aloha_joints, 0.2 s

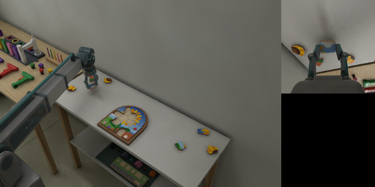R joints -19 88 144 144 0 -88 -54, 755 251 60, 0 1 -100, -96 28 0, 46. Torso joints 603. Base. Camera -45 -809 1116, 57 48 -66, 63 -78 -2
[-0.340, 1.537, 0.144, 0.144, 0.005, -1.535, -0.945, 0.48, 0.603, 0.000, 0.000, 0.000]

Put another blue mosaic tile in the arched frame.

[-0.250, 1.539, 0.126, 0.126, -0.004, -1.539, -0.656, 0.43, 0.603, 0.000, 0.000, 0.000]
